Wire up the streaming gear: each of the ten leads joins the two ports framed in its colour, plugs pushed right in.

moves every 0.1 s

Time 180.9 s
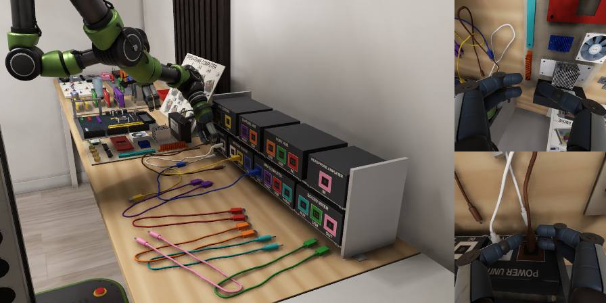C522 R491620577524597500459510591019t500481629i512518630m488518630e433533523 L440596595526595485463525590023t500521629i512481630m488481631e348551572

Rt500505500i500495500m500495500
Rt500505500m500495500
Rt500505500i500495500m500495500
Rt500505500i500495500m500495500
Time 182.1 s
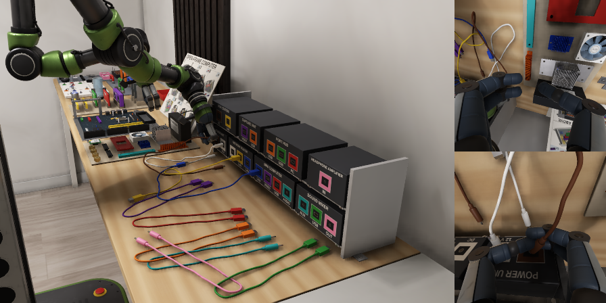C522 R490621577523597500459510591000t500499620i512503625m488513631e432533523 L440596595526595485463525590023t500521629i512481630m488481631e348551572

R500498499i500492497m500480488
Rt500509496
Rt500510494i500491495m500480487
Rt500511494i500489495m500488493
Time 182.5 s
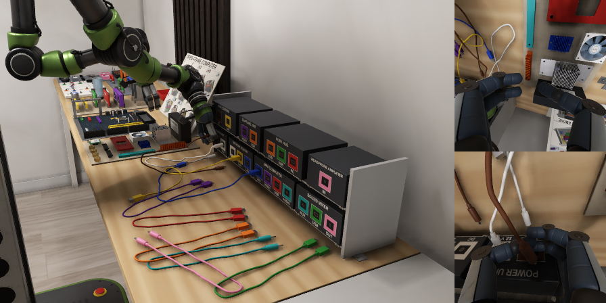C522 R491620577524597500459510591000t500500622i512503626m488502627e432533523 L440596595526595485463525590023t500521629i512481630m488481631e348550572

Rt500511493i500489494
Rt500511493i500488494m500488493
Rt500512492i500487493m500487492
hold
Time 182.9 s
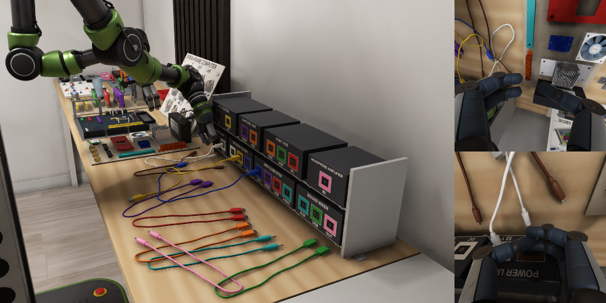C522 R491621577524597500459510591000t500501623i512502628m488502628e433533523 L440596595526595485463525590023t500521629i512481630m488481631e348551572

Rt500513491i500487492m500487491
Rt500509495i500491495m500490494
Rt500504499i500495498m500494497
Rt500500501i500498500m500497499
Rt500497503i500500501m500499500
Rt500495503i500502501m500501500
Rt500495503i500502501m500502500
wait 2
Rm500499500
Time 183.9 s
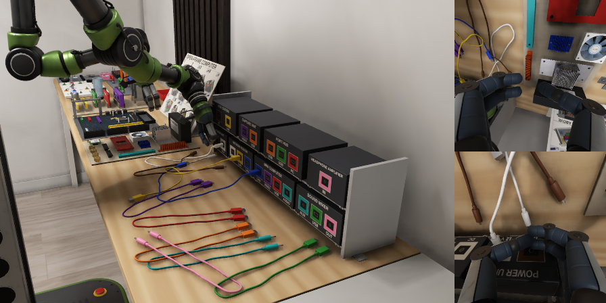C522 R491621577524597500459510591000t500496627i512505631m488505631e433533523 L440596595526595485463525590023t500521629i512481630m488481631e348551572

Rt500499501
R499498499m500499499
R498494498t500495501i500504500m500503499
R498489495501500501500t500487502i500511500m500511500
R499484492503500501500t500484502i500514500m500514500
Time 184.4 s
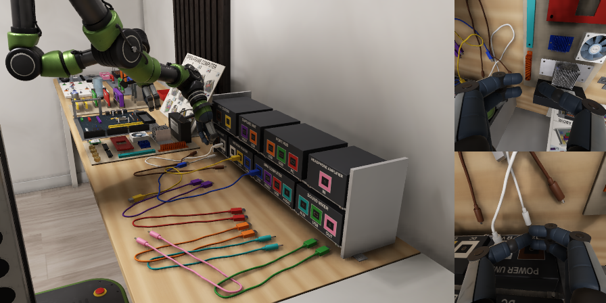C522 R490619576523597500459510591000t500491628i512508631m488508631e432534522 L440596595526595485463525590023t500521629i512481630m488481631e348551572

R501480488504499502500m500512500
R505482482505499503500
R510488478505499504500
R513498476506499504500m500501500
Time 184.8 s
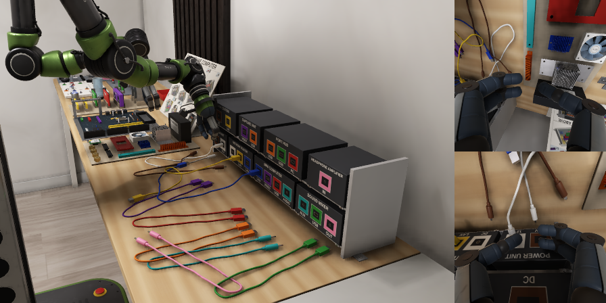C522 R492613571520598505458504591023t500480629i512519631m488519631e429540512 L440596595526595485463525590023t500521629i512481630m488481631e348551572

R513505478506499503500
R510512484505499503500
R506514491
R503513496502499501500
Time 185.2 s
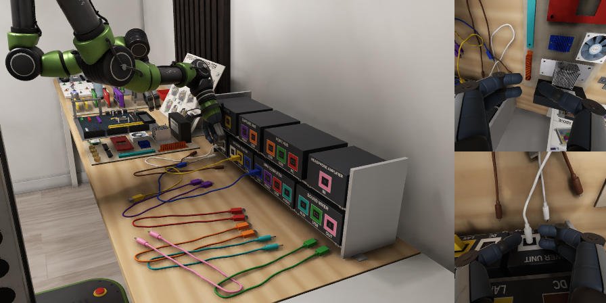C522 R496616566516598511457497590023t500479629i512519631m488519631e430542507 L440596595526595485463525590023t500521629i512481630m488481631e348551572

R501510498
hold
hold
hold
